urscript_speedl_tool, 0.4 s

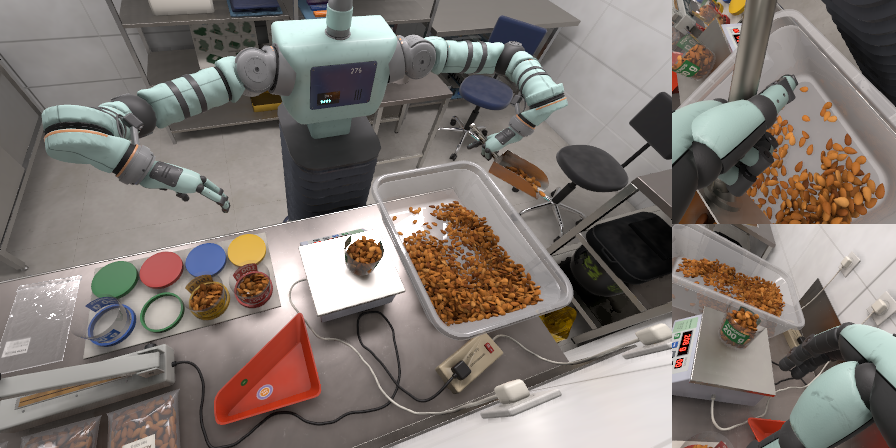R -215 469 363, 15 98 16, 97 -11 -23, 72, tips 13 -4 104, 17 79 105, 3 83 105. L 489 605 665, 18 98 11, 89 -21 41, 0, tips 58 -77 68, 19 -38 48, 5 -37 45. Base. Camera 838, 6 82 56, 100 -7 0

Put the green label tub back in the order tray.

speedl(in_tool([0.000, 0.000, 0.000, 0.00, 0.00, 0.00]), a=5) # right
rq_move(136) # right
set_thumb([0.000, 0.037, 0.000]) # right
set_index([0.000, -0.036, 0.000]) # right
set_middle([0.000, -0.035, 0.000]) # right
speedl(in_tool([0.000, 0.000, 0.000, 0.00, 0.00, 0.00]), a=5) # left
rq_move(255) # left
set_thumb([0.000, 0.000, 0.000]) # left
set_index([0.000, 0.000, 0.000]) # left
set_middle([0.000, 0.000, 0.000]) # left
set_base([0.000, 0.000, 0.000])
